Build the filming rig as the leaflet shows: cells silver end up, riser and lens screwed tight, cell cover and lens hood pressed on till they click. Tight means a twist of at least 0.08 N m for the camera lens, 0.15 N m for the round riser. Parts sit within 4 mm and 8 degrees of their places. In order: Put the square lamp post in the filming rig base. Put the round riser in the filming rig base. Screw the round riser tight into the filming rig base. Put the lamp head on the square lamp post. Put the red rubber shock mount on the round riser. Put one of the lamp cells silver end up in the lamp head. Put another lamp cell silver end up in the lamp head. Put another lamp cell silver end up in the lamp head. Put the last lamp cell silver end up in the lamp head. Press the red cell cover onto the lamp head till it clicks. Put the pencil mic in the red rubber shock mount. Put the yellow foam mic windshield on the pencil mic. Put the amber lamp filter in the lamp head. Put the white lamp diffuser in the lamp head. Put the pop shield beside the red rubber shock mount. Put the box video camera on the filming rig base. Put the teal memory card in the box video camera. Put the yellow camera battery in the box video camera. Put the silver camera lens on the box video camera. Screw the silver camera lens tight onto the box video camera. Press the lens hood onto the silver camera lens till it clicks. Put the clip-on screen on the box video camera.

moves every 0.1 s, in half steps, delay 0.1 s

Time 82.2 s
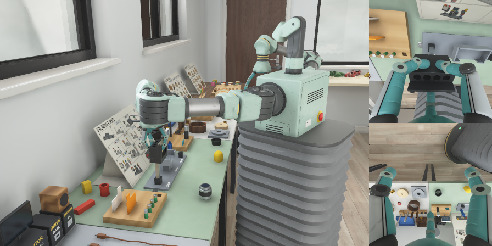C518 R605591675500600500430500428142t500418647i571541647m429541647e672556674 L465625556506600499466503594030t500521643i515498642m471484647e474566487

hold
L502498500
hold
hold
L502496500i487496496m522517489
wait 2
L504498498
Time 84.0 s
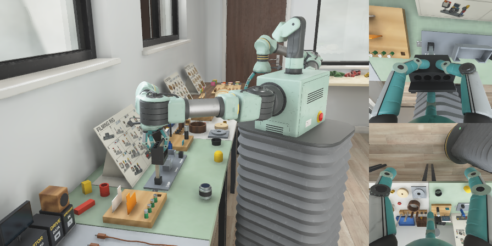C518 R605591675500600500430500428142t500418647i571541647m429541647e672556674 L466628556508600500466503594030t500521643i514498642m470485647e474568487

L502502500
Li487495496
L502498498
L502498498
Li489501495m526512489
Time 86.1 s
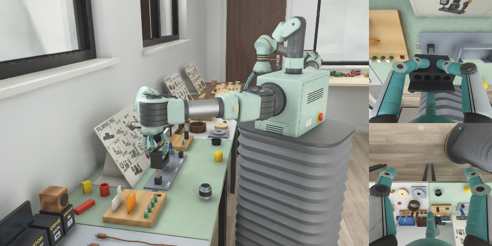C518 R605591675500600500430500428142t500418647i571541647m429541647e672556674 L465632557508600498472504596036t500524644i517498642m468483647e473569488

Lt500511503i513487504m497497500
Li511489504m501500500
Lt500504501i506493502m503502500
Lm503502500
Lm502501500
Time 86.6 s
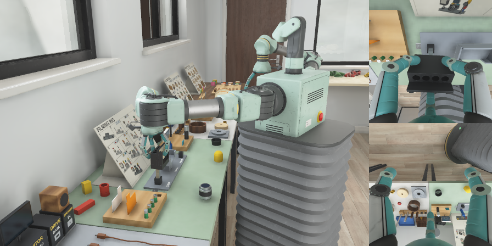C518 R605591675500600500430500428142t500418647i571541647m429541647e672556674 L465632557508600498472504596057t500536646i531483646m466481647e473569488

Lt500501500i501499500
hold
hold
L500488498
L500476498
L498456498
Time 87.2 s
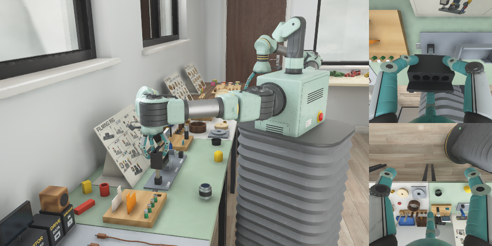C518 R605591675500600500430500428142t500418647i571541647m429541647e672556674 L465631557508600498472504596058t500537646i532482646m468482647e473568488

L498444498
L498442500
L496450498
L483466492
L466480483500500502500
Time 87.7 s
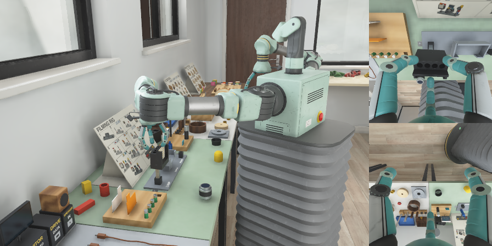C518 R605591675500600500430500428142t500418647i571541647m429541647e672556674 L464620557508600498472504596058t500537646i532482646m468482647e474563488

L445496469
L426506459500500504500
L407518447500500504500
L396528440500500504500
L391538436500500504500
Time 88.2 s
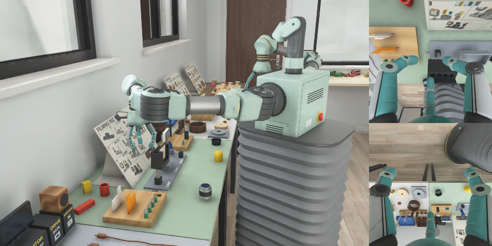C518 R605591675500600500430500428142t500418647i571541647m429541647e672556674 L448621548506600499472503596058t500537646i532482646m468482647e475564485

L394546440501500506500
L399560447
L406572459501500506500
L418582478503500506500
L432586498503500506500
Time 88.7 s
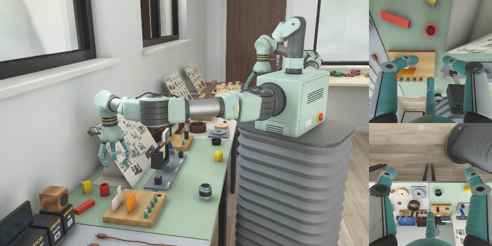C518 R605591675500600500430500428142t500418647i571541647m429541647e672556674 L423635535504600499472502596058t500537646i532482646m468482647e473570490

L452580519501500506500
L469568531501502506500
L483546532
L492528523
hold
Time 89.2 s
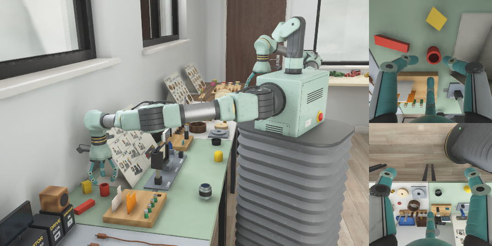C518 R605591675500600500430500428142t500418647i571541647m429541647e672556674 L413651539501600500473501596058t500537646i532482646m468482647e471578501

L502502504
hold
hold
hold
L502504500
L504512500
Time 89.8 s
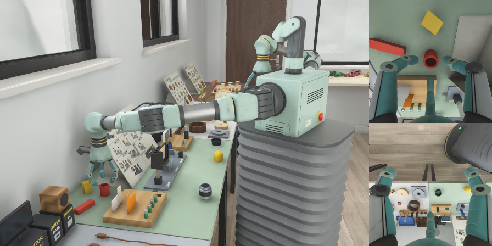C518 R605591675500600500430500428142t500418647i571541647m429541647e672556674 L413653541500600500473500596058t500537646i532482646m468482647e471579503

L504526500
L502534500500498502500
L502532500
L502522500t500496500i497501500m504502500
L504510500t500495500i496502500m505503500
